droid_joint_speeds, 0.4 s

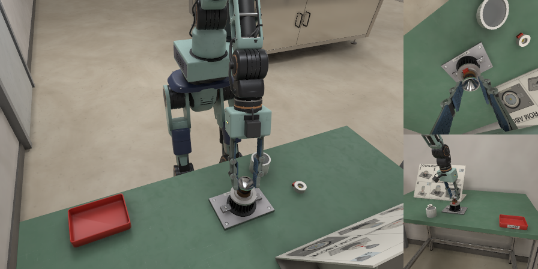R joints 10 34 0 104 -1 21 2, 609 -106 967, 35 -7 -93, 19 98 0, 42. Torso joints 410. Base. Camera 1011 -373 1506, -72 26 -65, 32 95 3

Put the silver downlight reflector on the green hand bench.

[0.00, -0.04, 0.00, 0.00, 0.00, 0.04, 0.00, 0.77, 0.000, 0.000, 0.000, 0.000]
